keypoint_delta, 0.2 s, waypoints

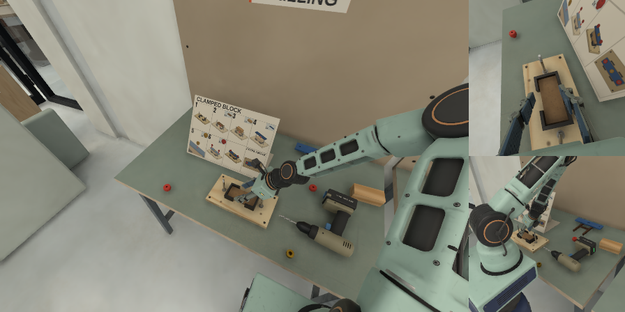R 34 694 415, -51 82 26, 45 0 89, 60. Base. Head 26 49. Camera 772, 0 75 66, 100 0 0

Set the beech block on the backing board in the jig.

R500500501495500488505501508
